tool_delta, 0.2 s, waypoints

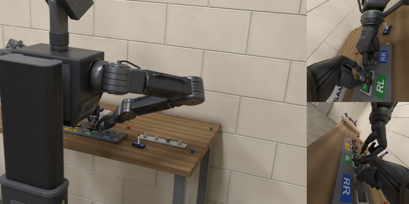R -173 690 1613, -16 97 16, -67 -22 70, 0, tips 27 65 79, 24 92 102, 5 34 54, -8 32 49, -19 31 45. L -238 648 1652, 0 100 0, -89 0 -45, 0, tips 5 -31 104, 23 -48 106, 6 -38 58, -9 -35 52, -18 -34 47. Base. Camera 1567, 2 31 95, 100 -5 0

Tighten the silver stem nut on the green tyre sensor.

R500499504502500500500t500501500i499493502m500500501r500500500l500500501 L500500500500500500510t508507500i492493500m500500500r500500500l501500499 B500499500
